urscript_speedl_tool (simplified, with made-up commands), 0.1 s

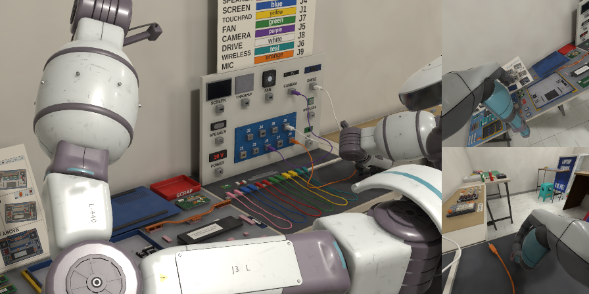R 511 874 1929, -5 82 58, 100 0 9, 0, tips 24 48 133, 28 65 135, 9 55 86. L -241 405 1097, 0 100 0, 63 0 -78, 119, tips 21 14 152, 30 -130 154, 6 -130 154. Base. Camera 887, 1 38 93, 100 -1 0

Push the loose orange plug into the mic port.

right: speedl(in_tool([0.078, -0.047, 0.049, -0.26, 0.00, 0.40]), a=5)
right: rq_move(254)
right: set_thumb([0.000, -0.015, 0.005])
right: set_index([-0.002, 0.024, 0.002])
right: set_middle([0.000, 0.000, 0.000])
left: speedl(in_tool([0.000, 0.000, 0.000, 0.00, 0.00, 0.00]), a=5)
left: rq_move(0)
left: set_thumb([0.000, 0.000, 0.000])
left: set_index([0.000, 0.000, 0.000])
left: set_middle([0.000, 0.000, 0.000])
set_base([0.000, 0.000, 0.00])
